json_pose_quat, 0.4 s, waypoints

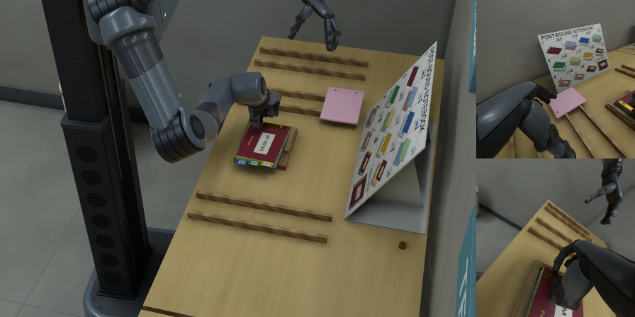R 330 52 45, 0 0 -100, 28 96 0, 3, tips 16 32 108, 25 58 109, 6 45 63, -14 43 56. L 435 298 158, -17 -45 -88, -96 27 5, 96, tips 17 12 122, 29 -105 124, 6 -107 125, -18 -107 121. Base. Camera 552 -1443 1288, -14 73 -67, 98 17 -2
{"right": {"position": [0.330, 0.052, 0.045], "rotation": [0.003, 0.140, 0.990, -0.002], "gripper": 0.003, "thumb": [0.016, 0.032, 0.108], "index": [0.025, 0.058, 0.109], "middle": [0.006, 0.045, 0.063], "ring": [-0.014, 0.043, 0.056]}, "left": {"position": [0.435, 0.298, 0.158], "rotation": [0.212, 0.591, -0.768, 0.129], "gripper": 0.096, "thumb": [0.017, 0.012, 0.122], "index": [0.029, -0.105, 0.124], "middle": [0.006, -0.107, 0.125], "ring": [-0.018, -0.107, 0.121]}, "base": [0.000, 0.000, 0.000]}

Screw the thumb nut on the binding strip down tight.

{"right": {"position": [0.329, 0.051, 0.041], "rotation": [0.000, 0.308, 0.951, -0.002], "gripper": 0.000, "thumb": [0.024, 0.052, 0.097], "index": [0.024, 0.038, 0.093], "ring": [-0.013, 0.042, 0.056]}, "left": {"position": [0.436, 0.299, 0.158], "rotation": [0.210, 0.592, -0.768, 0.127], "thumb": [0.017, 0.013, 0.122], "middle": [0.006, -0.107, 0.124]}}
